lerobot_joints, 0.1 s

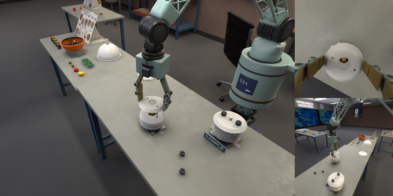R joints 6 43 95 0 43 152, 850 -82 158, 0 0 -100, -38 92 0, 124. Torso joints 157. Camera 1276 478 729, -46 -64 -61, -81 58 -1
{"j1.pos": 5.6, "j2.pos": 42.7, "j3.pos": 94.9, "j4.pos": -0.4, "j5.pos": 42.5, "j6.pos": 152.3, "grip.pos": 71, "t1.pos": 157.1}

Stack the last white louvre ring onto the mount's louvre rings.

{"j1.pos": 5.6, "j2.pos": 43.0, "j3.pos": 94.9, "j4.pos": -0.5, "j5.pos": 42.2, "j6.pos": 152.3, "grip.pos": 68, "t1.pos": 157.1}
